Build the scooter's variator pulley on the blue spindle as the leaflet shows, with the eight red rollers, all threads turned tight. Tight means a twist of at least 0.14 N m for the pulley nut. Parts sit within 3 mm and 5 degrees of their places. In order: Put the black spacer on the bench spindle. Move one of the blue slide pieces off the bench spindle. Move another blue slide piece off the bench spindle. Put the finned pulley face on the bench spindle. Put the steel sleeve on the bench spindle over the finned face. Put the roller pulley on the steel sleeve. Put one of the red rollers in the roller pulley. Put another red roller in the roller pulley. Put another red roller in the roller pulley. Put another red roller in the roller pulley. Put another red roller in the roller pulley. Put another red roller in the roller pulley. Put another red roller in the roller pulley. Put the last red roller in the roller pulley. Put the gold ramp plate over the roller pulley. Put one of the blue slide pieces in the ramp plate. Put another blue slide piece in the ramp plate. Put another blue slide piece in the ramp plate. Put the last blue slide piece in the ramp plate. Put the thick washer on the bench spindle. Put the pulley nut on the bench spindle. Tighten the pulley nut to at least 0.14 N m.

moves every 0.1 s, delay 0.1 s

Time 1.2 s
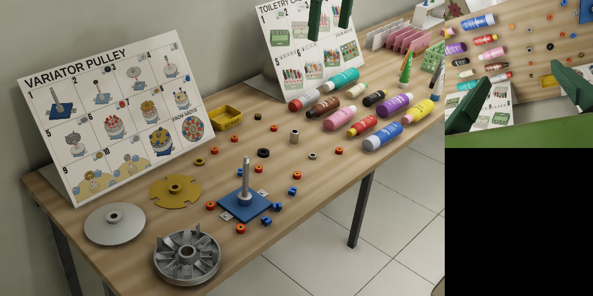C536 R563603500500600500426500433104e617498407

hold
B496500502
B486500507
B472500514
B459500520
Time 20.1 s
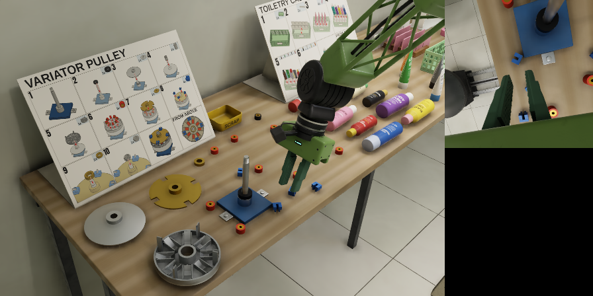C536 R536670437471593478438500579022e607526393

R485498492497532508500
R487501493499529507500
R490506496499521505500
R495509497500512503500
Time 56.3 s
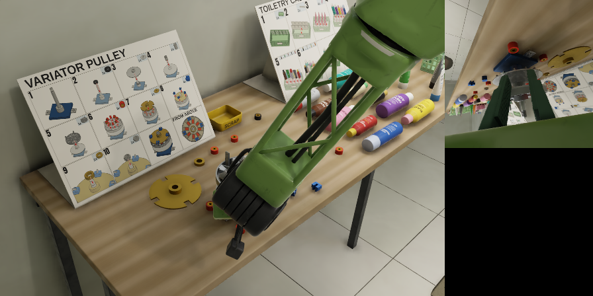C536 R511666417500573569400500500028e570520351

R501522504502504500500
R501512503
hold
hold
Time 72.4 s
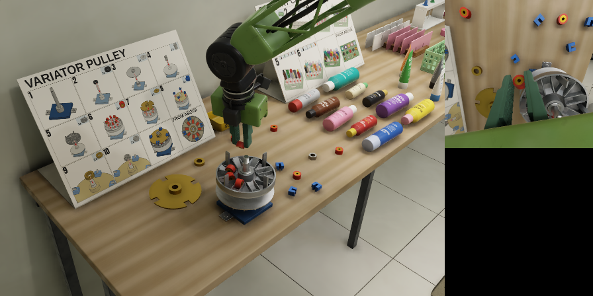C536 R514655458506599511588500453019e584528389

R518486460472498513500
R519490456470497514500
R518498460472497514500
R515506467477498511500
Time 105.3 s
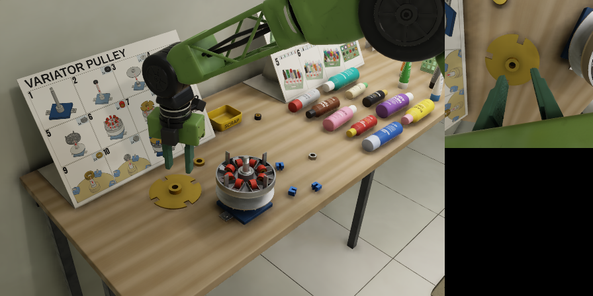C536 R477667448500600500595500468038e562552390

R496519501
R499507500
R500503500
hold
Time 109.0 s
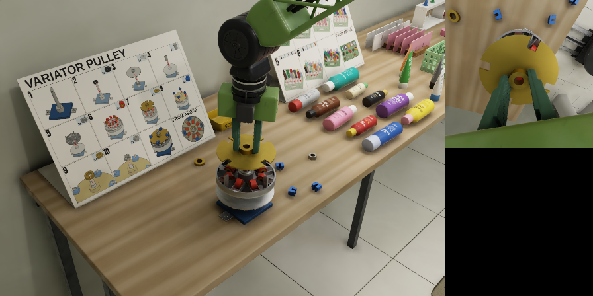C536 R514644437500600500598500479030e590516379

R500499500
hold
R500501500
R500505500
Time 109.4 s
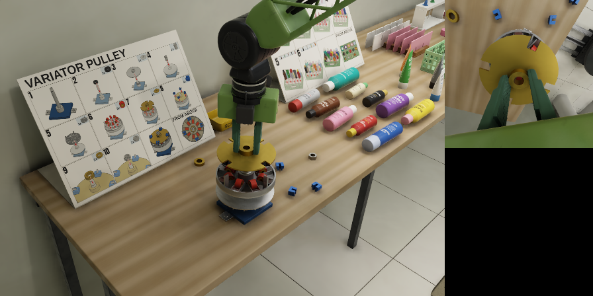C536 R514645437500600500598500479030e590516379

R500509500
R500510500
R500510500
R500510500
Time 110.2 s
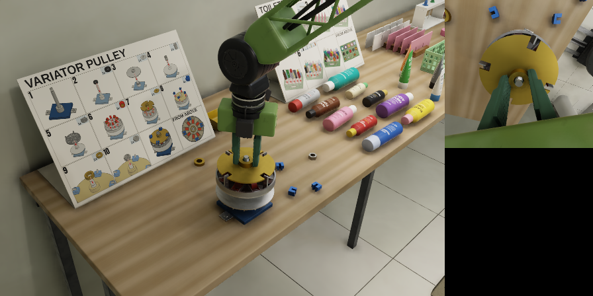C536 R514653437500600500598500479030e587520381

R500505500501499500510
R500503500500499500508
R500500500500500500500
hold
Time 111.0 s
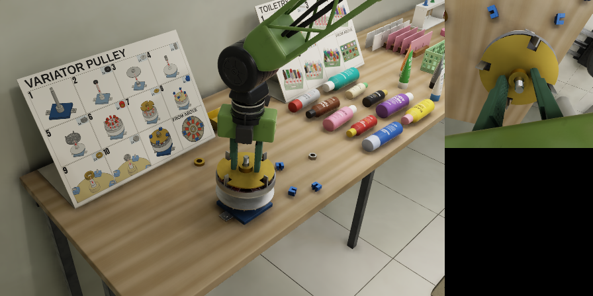C536 R514656437500600500598500480038e586521382

R505480515500505500500
R509484529500510500490
R519495535500515500500
R529506532500519500500
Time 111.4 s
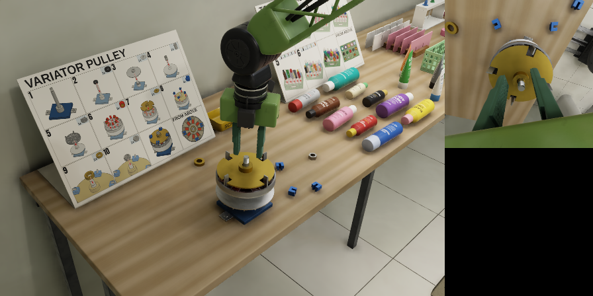C536 R516649443500600500596500473038e590519383

R538517521500520500500
R543524509500518500500
R544527501500517500500
R544528498500516500500
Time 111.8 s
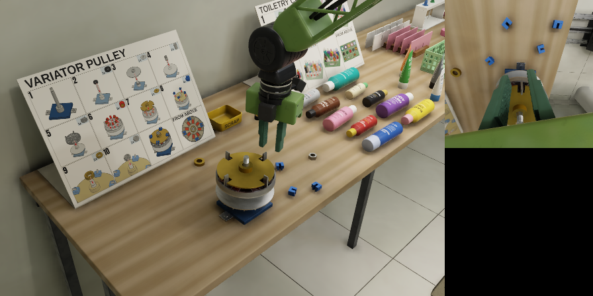C536 R531655452500600500585500448028e596519390

R543529496500516500500
R541528496500515500500
R534527497500512499500
R526524498500509499500
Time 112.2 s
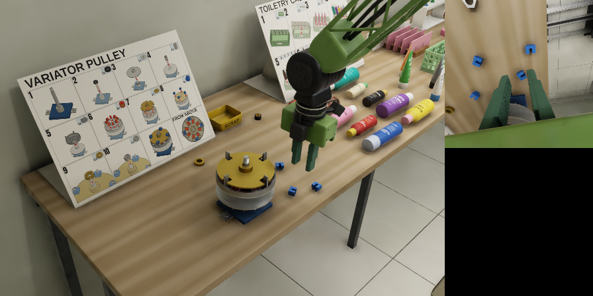C536 R550667451499600500570500429028e602518394

R515519499500506500500
R507513499
R501507500
hold
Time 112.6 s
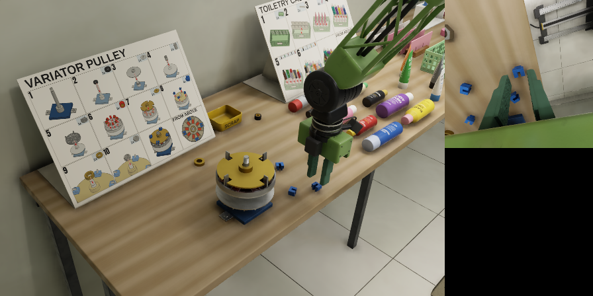C536 R557675450500600500563500423028e603520398

R500500500
hold
R500501500
R500505500
R500511500
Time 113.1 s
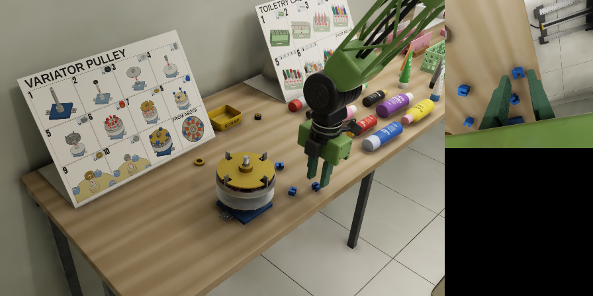C536 R557676450500600500563500423028e603520398

R500512500
R500510500500500500482
hold
R500502500
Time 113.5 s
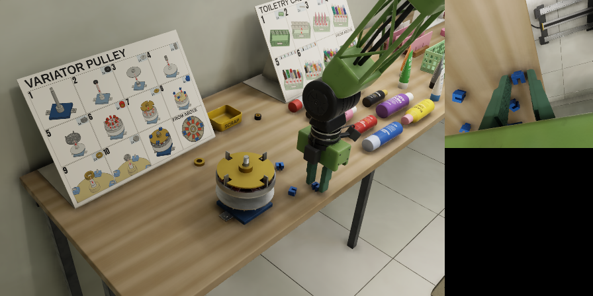C536 R557680450500600500563500423027e601523400

hold
R500499500
R499491500
R497480500500503500500
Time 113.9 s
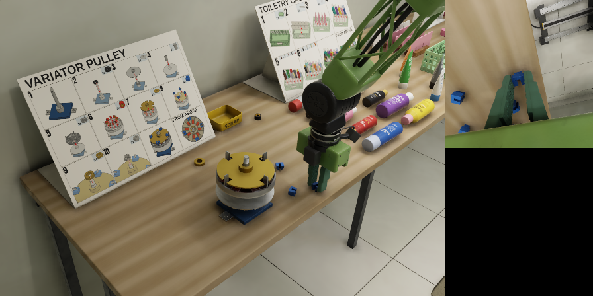C536 R557681450500600500563500423018e601523400

R487469499500513500500
R476462498500524500500
R468458497500532499500
R464459497500536500500
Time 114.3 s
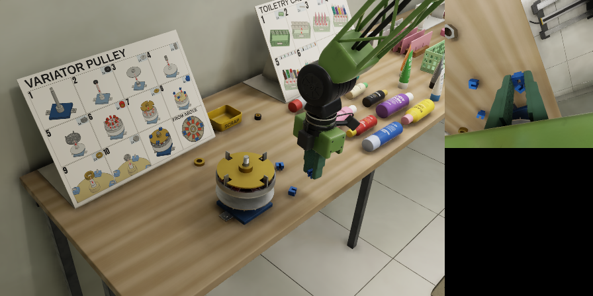C536 R552669450500600500548500412018e603518395

R461461497500538500500
R460464497500538500500
R457471497500537500500
R455479497500537501500
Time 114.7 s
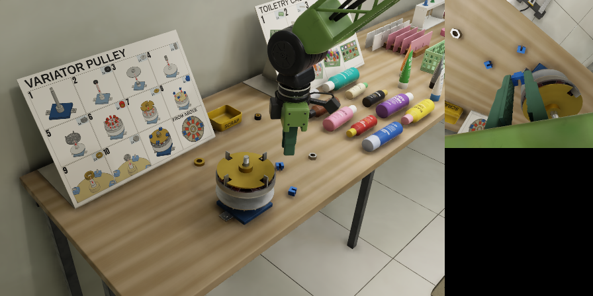C536 R536652449501600500495500400018e599515387

R451488497500537501500
R451495496500535500500
R456502496500530500500
R465507498500524501500
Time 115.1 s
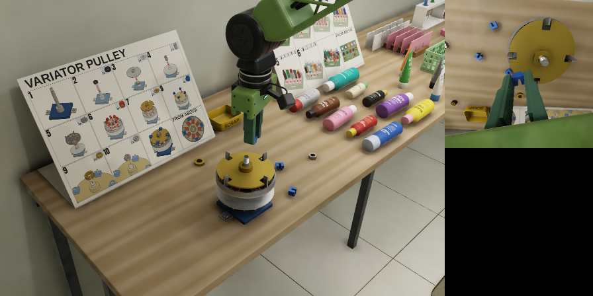C536 R515645447501600500445500416018e590520385

R480509499500515501500
R491511499
R498507499500502500500
hold
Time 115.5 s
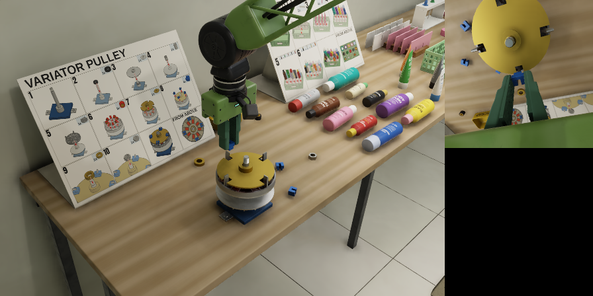C536 R505649447500600500427500432018e583526386

hold
hold
R500502501
R500504501
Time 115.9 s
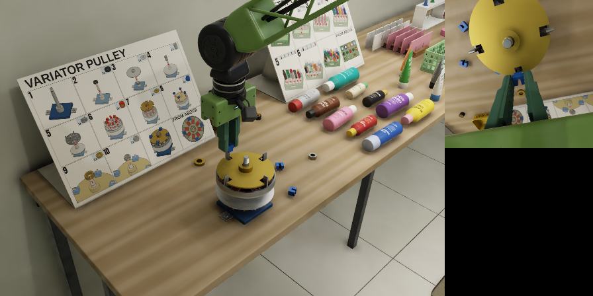C536 R505650447500600500426500432018e583527386

R500506500
R500508500
R499509500
R499509501
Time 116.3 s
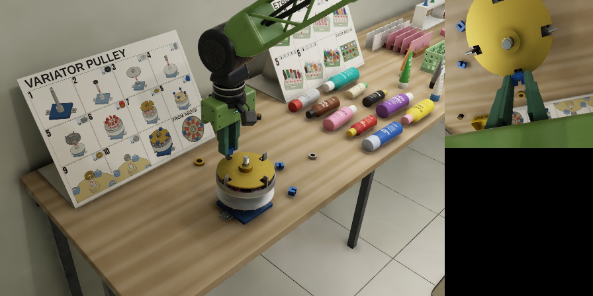C536 R505653447500600500426500432018e582528386

R500508500
R500508500500500501510
R500506500500500501507
hold
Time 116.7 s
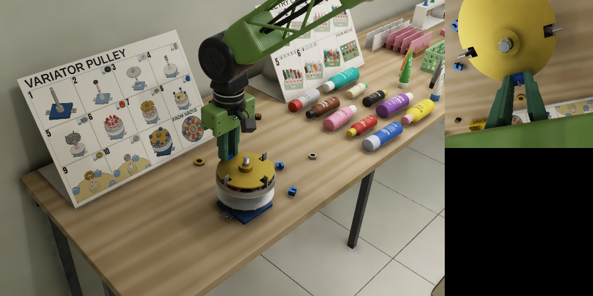C536 R505656447500600500426500432021e581529387

hold
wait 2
R500491500
R502482501500503499500
R508481506499514499500
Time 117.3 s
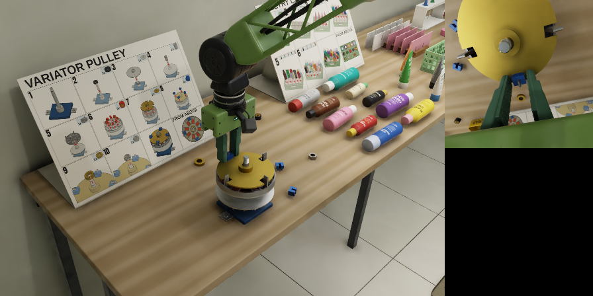C536 R505655447500600500426500432025e581529387

R514489511498525499500
R519496515497533498500
R521498515497537498500
R522500516496538499500
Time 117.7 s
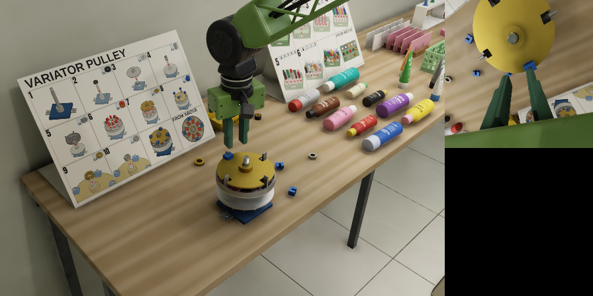C536 R510650451501600497409500459025e585527389

R521501515496538500500
R521503513496538500500
R519504509496538500500
R519506505497538501500
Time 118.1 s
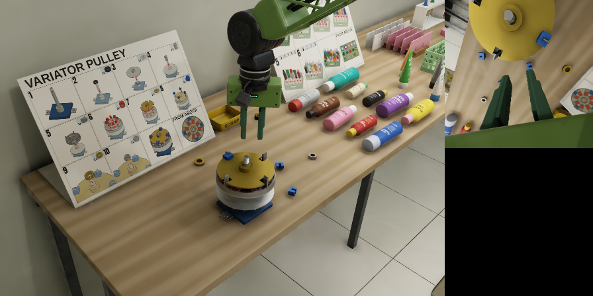C536 R519650457499600491401500515025e591526395

R517509501497538502500
R517512497497538502500
R516514493497538502500
R515516490498538503500
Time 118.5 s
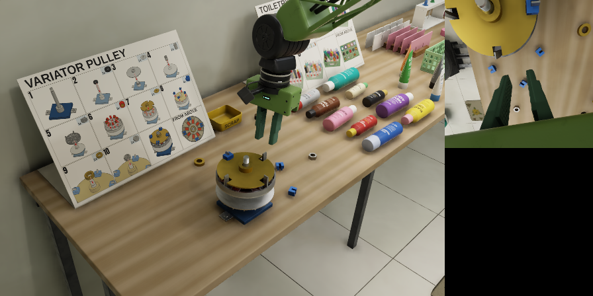C536 R527654458491599490425500566025e597523397

R515517489498538503500
R515518488499538503500
R515518488499538503500
R515517487500538504500
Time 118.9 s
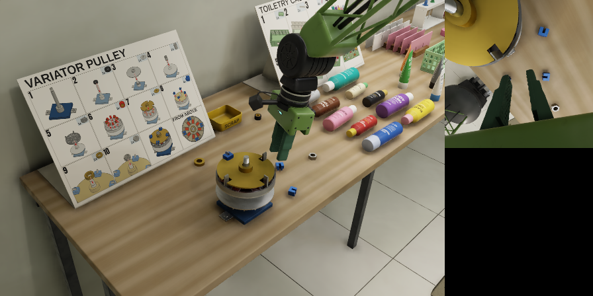C536 R533661453482598495472500596025e602519395

R515518488500538504500
R513519489500535503500
R511520492501530502500
R507518495501519501500
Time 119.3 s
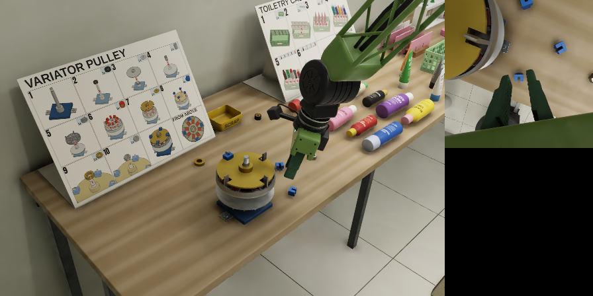C536 R540669448476597506526500596025e603516393

R503514498500508501500
R500508500
R500503500500501500500
hold
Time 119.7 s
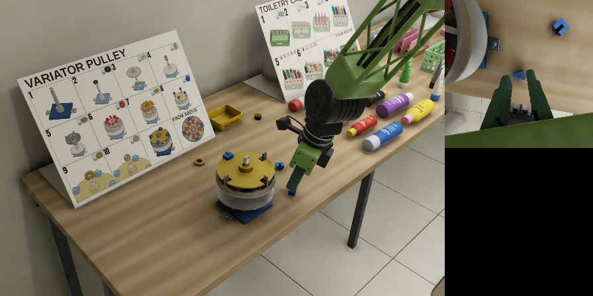C536 R541675447477597511543500590025e601518393

hold
R499506500
R498512501500499500500
R497514501
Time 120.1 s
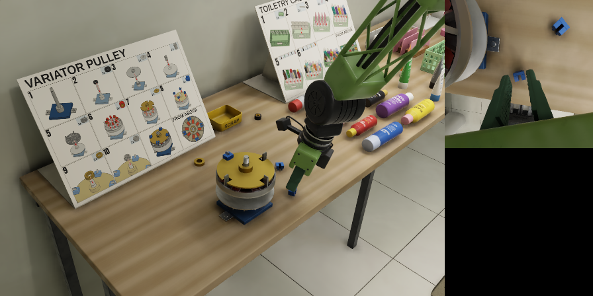C536 R541676447477597511544500590025e600519394

R498510501500500500484
R499504500
hold
hold
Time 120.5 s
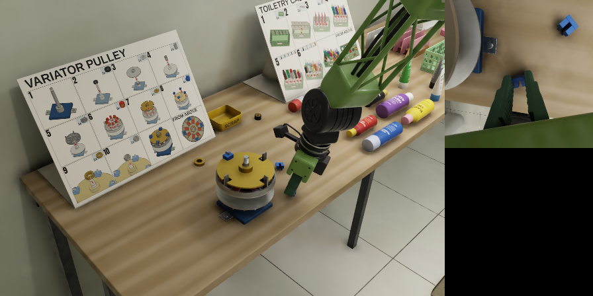C536 R541680447477597511543500590019e598521396

R500499500
R500491500500499500500
R499481500500497500500
R496470499500488500500
